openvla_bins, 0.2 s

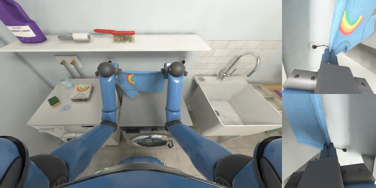R 170 -157 673, 0 -18 98, 0 -98 -18, 5. L -166 -157 674, 1 -18 98, -1 98 18, 4. Base. Camera 740, 0 -63 -77

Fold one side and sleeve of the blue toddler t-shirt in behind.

128 128 128 128 128 128 18 128 128 128 128 128 128 18 128 128 128
